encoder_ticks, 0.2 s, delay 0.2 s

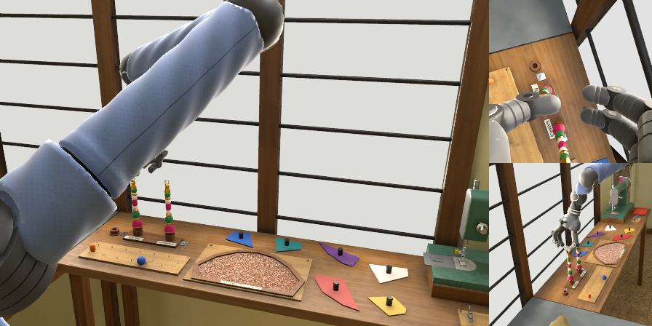R joints 127 29 -124 108 -50 13 -167, 819 -64 1005, 28 22 -93, 90 -40 17, 24, tips 0 -23 157, 15 23 160, -15 24 161. Torso joints 572. Camera -345 -691 1493, 91 24 -33, 25 -97 1
3497,2380,636,3271,1482,2199,142,24,0,-23,157,15,23,160,-15,24,161,572

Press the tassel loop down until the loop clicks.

3496,2378,634,3276,1482,2186,143,31,0,-30,162,15,23,160,-15,24,160,571
